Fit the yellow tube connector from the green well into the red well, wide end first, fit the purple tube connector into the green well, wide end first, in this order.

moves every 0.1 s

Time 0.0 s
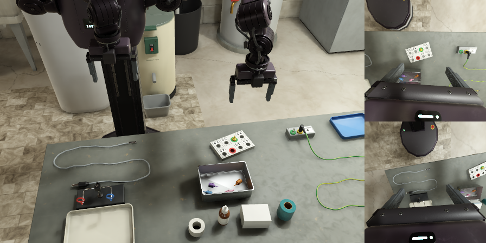C545 R449654447500600500600500507110e382553483 L554675448500600500600500507110e552584520

R499499501 L499499501500500500460
L499499501500512500460
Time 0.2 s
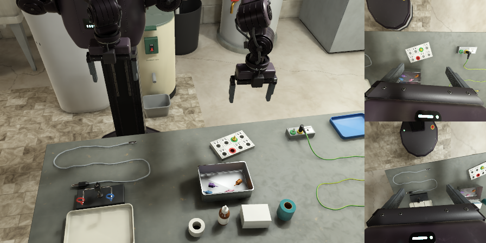C545 R449654447500600500600500507110e382553483 L555675448500600500600500504110e552584520

L499499501500532500460
L498499502500543500500
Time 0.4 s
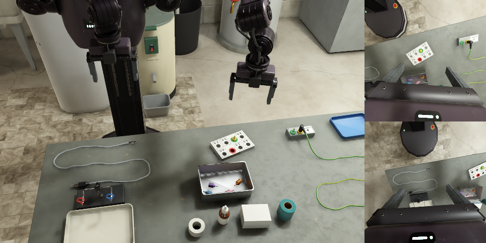C545 R449654447500600500600500507110e382553483 L554676448500600500597500475105e552583519

L498498501499545500500
L499499501499545500460
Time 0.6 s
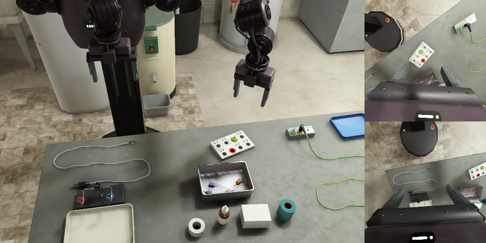C545 R449654447500600500600500507110e382553483 L554675448500600500582500443076e550581519

L499499502500546500460
L499499502500546499460e490486493
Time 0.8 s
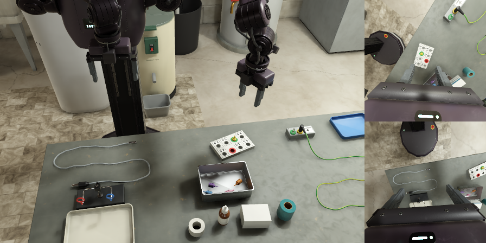C545 R449654447500600500600500507110e382553483 L554676448500600500564500423054e549578518

L499499501500545499460
R498500501 L495505503500536500500
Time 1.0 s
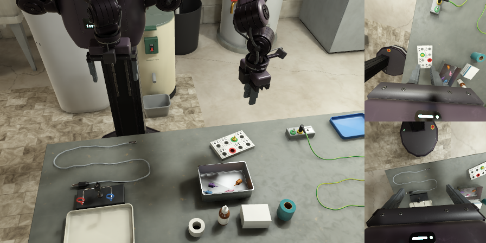C545 R449654447500600500600500507110e382553483 L554676448501600500527500404018e546575517

L489515505500521501500
L487519505500511500500
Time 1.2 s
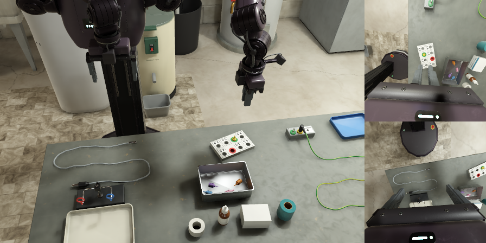C545 R449654447500600500600500507110e382553483 L551680449500600501514501401014e546575517

L489517505499507500500
L491512504499505500500
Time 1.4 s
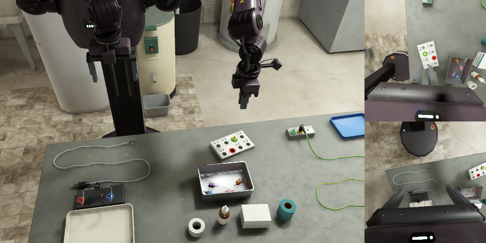C545 R449654447500600500600500507110e382553483 L550684450500600500510500400014e547577516

L493508503500504500500
L495504502500502500500
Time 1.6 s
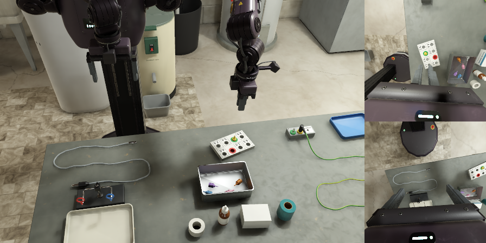C545 R449654447500600500600500507110e382553483 L549685450500600500507500400014e548577516

L498501501
hold
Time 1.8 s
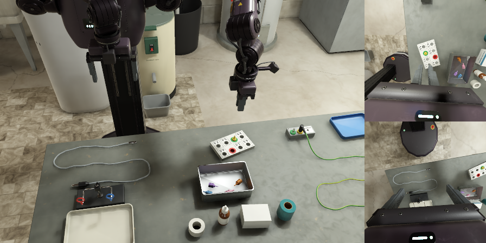C545 R449654447500600500600500507110e382553483 L548686450500600500507500400014e548578516

hold
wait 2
L498498501
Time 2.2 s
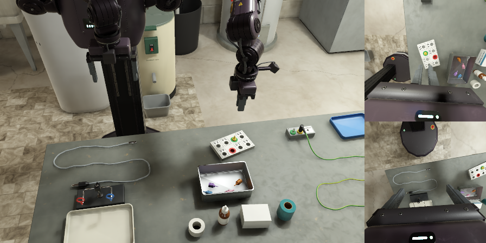C545 R449654447500600500600500507110e382553483 L548686450500600500507500400014e548578516

L498498502
L498498502
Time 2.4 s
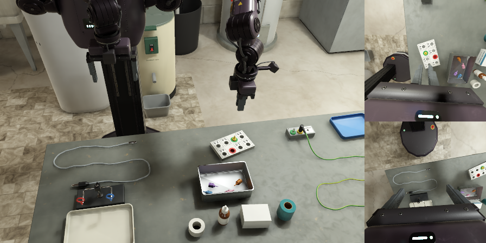C545 R449654447500600500600500507110e382553483 L548686450500600500507500400014e548578516

hold
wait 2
R499501501 L499501502
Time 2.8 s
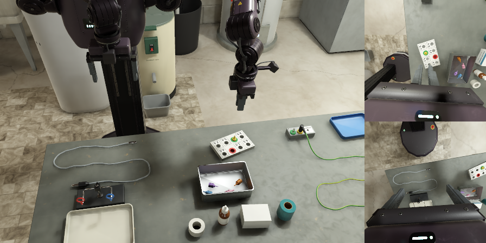C545 R449654447500600500600500507110e382553483 L548686450500600500507500400014e548578516

R499507501e502509499 L499506502e498506497
R499514501e501517500 L499514501e498514497
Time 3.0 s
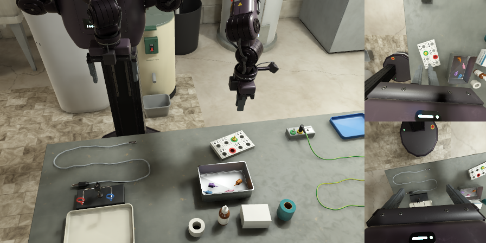C545 R449656447500600500600500507110e382554483 L548687450500600500507500400014e548578516

R499520501e502521499 L499520501e500521497
R499524501e503522497 L499524500e502523496
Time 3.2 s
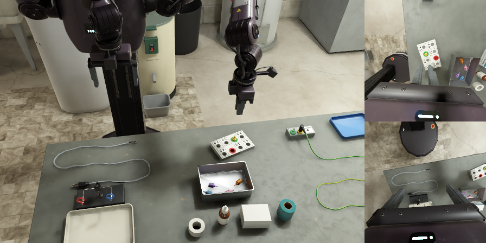C545 R449660447500600500600500507110e382559483 L548692450500600500507500400014e548583516

R498525501e503522497 L499523501e501523496
R499521501e502521499 L499520501e500521498
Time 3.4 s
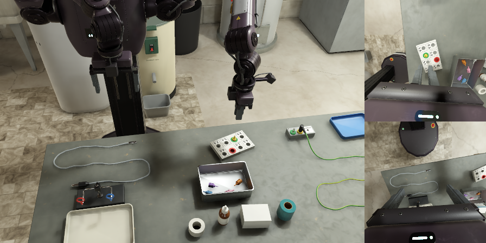C545 R449665447500600500600500507110e383564483 L548696450500600500507500400014e548588515

R499519502e502521499 L499519502e500521498
R499518502e501521499 L499518502e500521498
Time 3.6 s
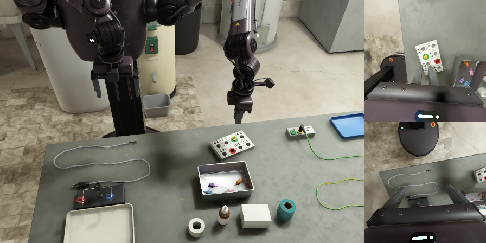C545 R449671447500600500600500507110e383568483 L548702450500600500507500400014e548593515

R498519501e501521499 L499519501e500521498
R499519501e502521499 L499519501e500521497
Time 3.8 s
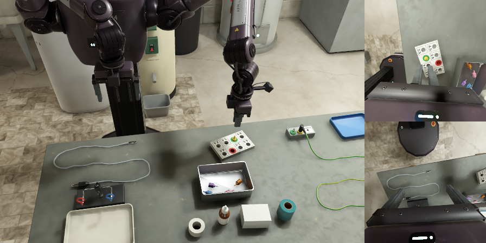C545 R449675447500600500600500507110e383573483 L548707450500600500507500400014e548597515

R499519501e502520499 L499518501e500520498
R499518501e502520499 L499517501e500520498
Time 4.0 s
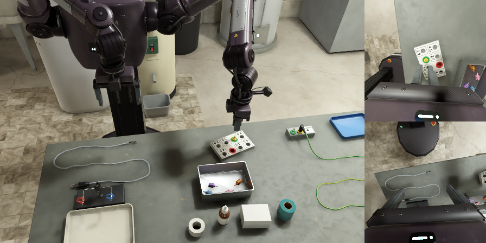C545 R449680447500600500600500507110e383577483 L548711450500600500507500400014e548602515

R499515501e501519501 L499514501e499518499
R499508501e500515502 L499508501e498513500
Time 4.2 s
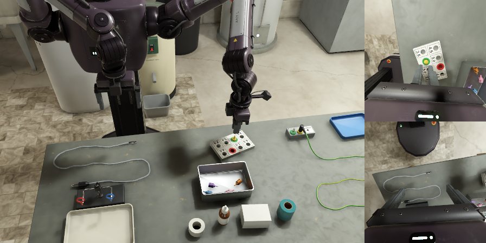C545 R449683447500600500600500507110e383582483 L548715450500600500507500400014e548606516

hold
hold
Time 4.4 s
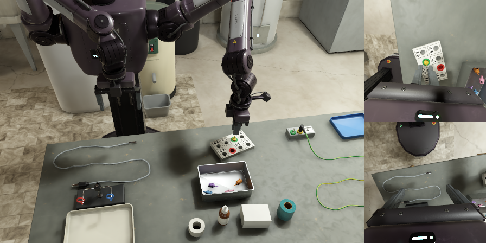C545 R449684447500600500600500507110e382583484 L548715450500600500507500400014e547607516

hold
hold
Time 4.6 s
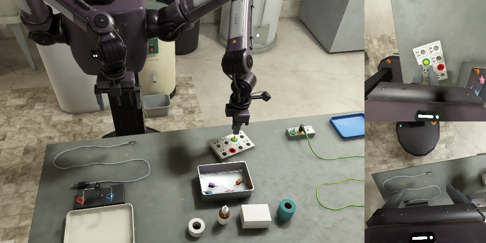C545 R449684447500600500600500507110e382583483 L548715450500600500507500400014e547607516

hold
L499505500
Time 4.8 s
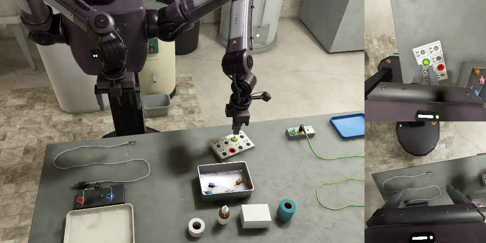C545 R449684447500600500600500507110e382583483 L548715450500600500507500400014e547607516

L500510499
L500513499
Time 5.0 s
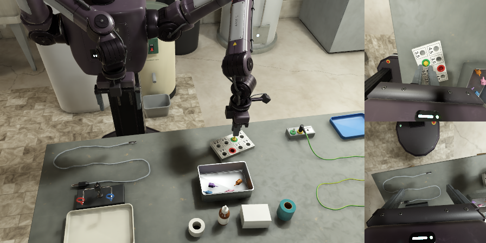C545 R449684447500600500600500507110e382583483 L548718450500600500507500400014e548608515

L499513500
L499510501
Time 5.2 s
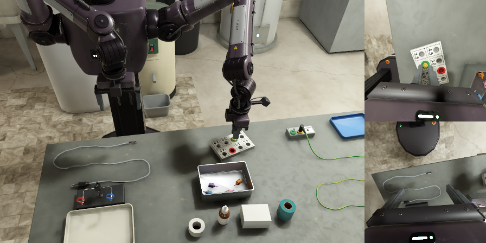C545 R449684447500600500600500507110e382583483 L548721450500600500507500400014e549610513

L499506501
hold
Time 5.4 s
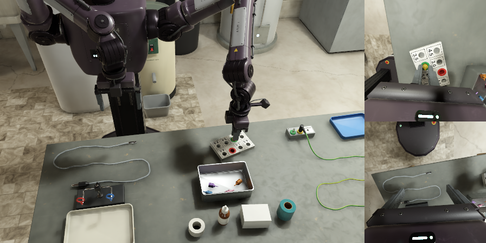C545 R449684447500600500600500507110e382583483 L548723450500600500507500400014e549611513

hold
hold
L500499501500500500486
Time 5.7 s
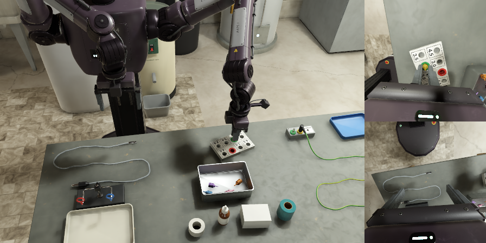C545 R449684447500600500600500507110e382583483 L548723450500600500507500400014e549611513

hold
hold
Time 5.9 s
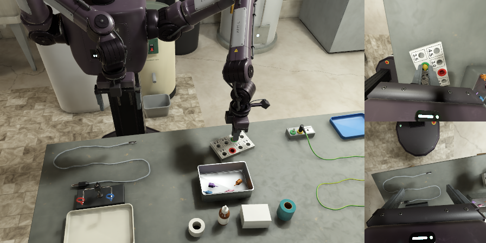C545 R449684447500600500600500507110e382583483 L548723449500600500507500400014e549611513

hold
hold
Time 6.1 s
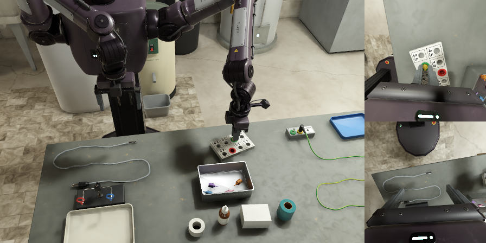C545 R449684447500600500600500507110e382583483 L548723450500600500507500400006e549611513

hold
hold
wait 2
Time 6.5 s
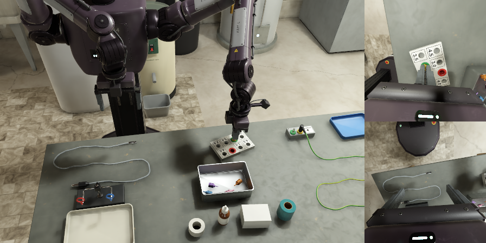C545 R449684447500600500600500507110e382583483 L548723450500600500507500400003e549611513

hold
L499495501
L499490501
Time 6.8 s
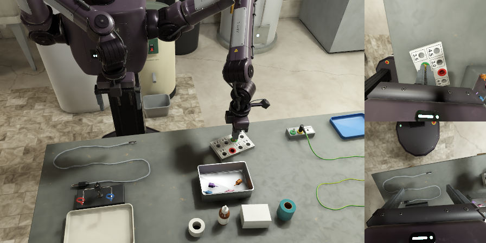C545 R449684447500600500600500507110e382583483 L548722449500600500507500400003e549610513

L498485499
L497482494
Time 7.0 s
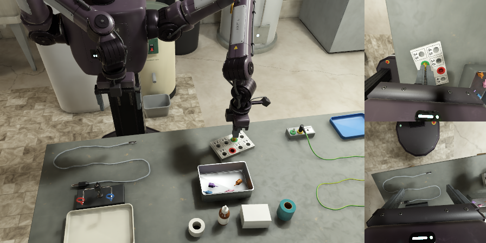C545 R449684447500600500600500507110e382583483 L548719449500600500507500400003e548609514

L495487482
L493495472
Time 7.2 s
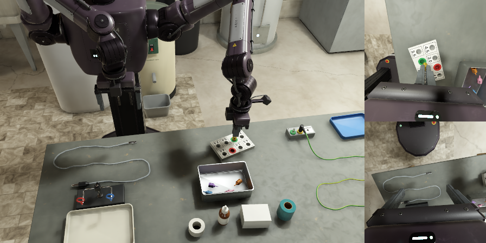C545 R449684447500600500600500507110e382583483 L547716445500600500507500400003e547608511

L493501474
L495503481
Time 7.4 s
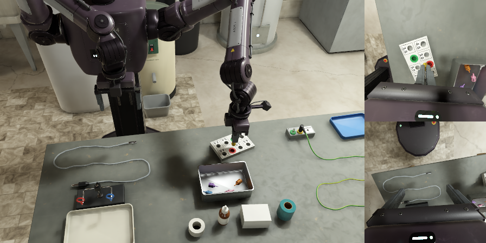C545 R449684447500600500600500507110e382583483 L546717439500600501507501400003e546608505

L497504491
L498505499
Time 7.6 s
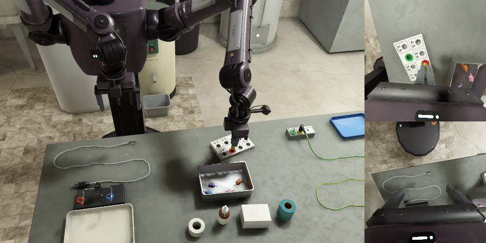C545 R449684447500600500600500507110e382583483 L545718436500600501507501400003e545609502

L499503501
hold
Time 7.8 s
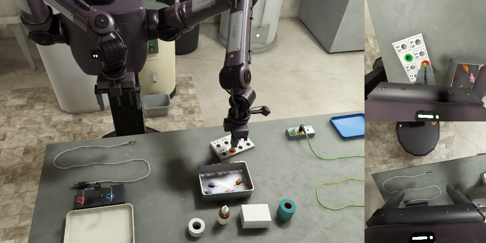C545 R449684447500600500600500507110e382583483 L545719436500600500507500400003e545609502

hold
hold
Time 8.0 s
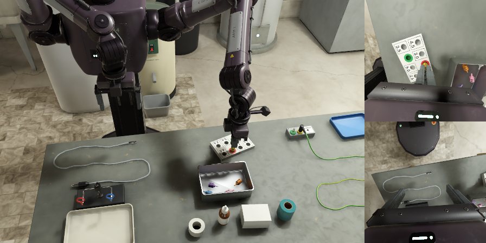C545 R449684447500600500600500507110e382583483 L545719436500600500507500400003e545609502

hold
hold
L499500501
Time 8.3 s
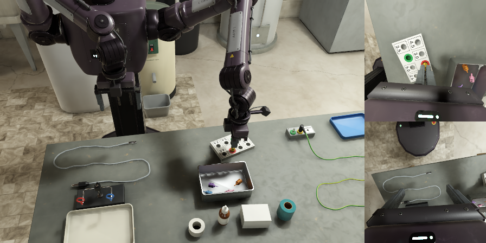C545 R449684447500600500600500507110e382583483 L545719436500600500507500400003e545609502

L499502501
L499503501
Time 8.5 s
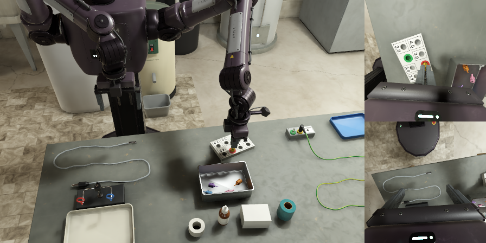C545 R449684447500600500600500507110e382583483 L545720436500600500507500400003e545610502

L499503501
L499503501
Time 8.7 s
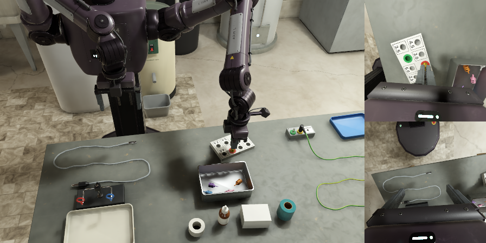C545 R449684447500600500600500507110e382583483 L545721436500600500507500400003e546610501

L499504501
L499505501
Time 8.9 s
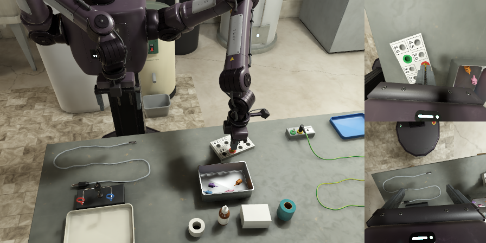C545 R449684447500600500600500507110e382583483 L545722436500600500507500400003e546610501

L499504501
L499502501
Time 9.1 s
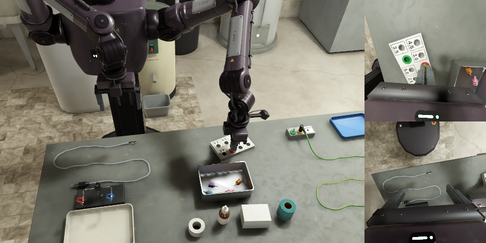C545 R449684447500600500600500507110e382583483 L545723436500600500507500400003e546611501

hold
hold
L499499501500500499520
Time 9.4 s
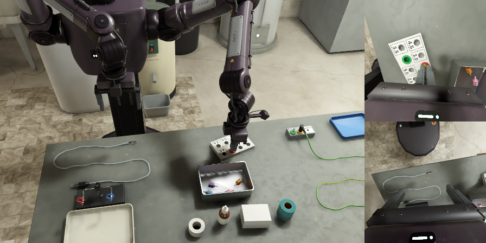C545 R449684447500600500600500507110e382583483 L545723436500600500507500400003e546611500

hold
L499499501500500500500
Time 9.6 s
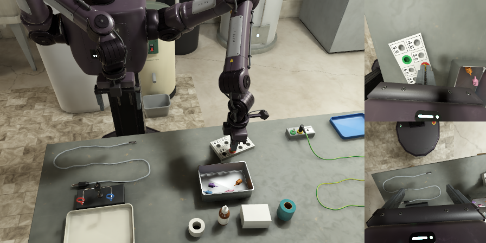C545 R449684447500600500600500507110e382583483 L545723436501600500507500400006e546611500

hold
hold
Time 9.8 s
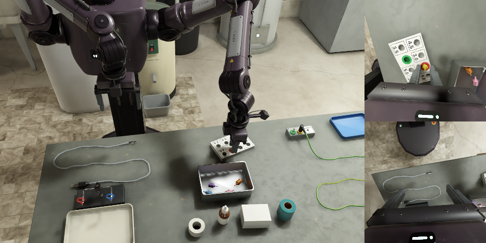C545 R449684447500600500600500507110e382583483 L545723436500600500507500400023e546611500

hold
L499494501500501501500
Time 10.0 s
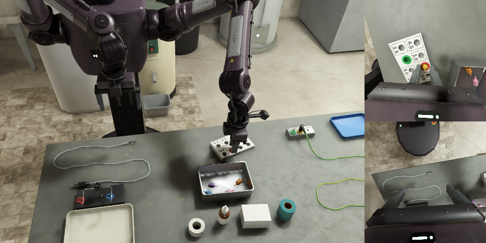C545 R449684447500600500600500507110e382583483 L545723436500600500507500400023e546611500

L499486501500502502500
L497476498499503505500
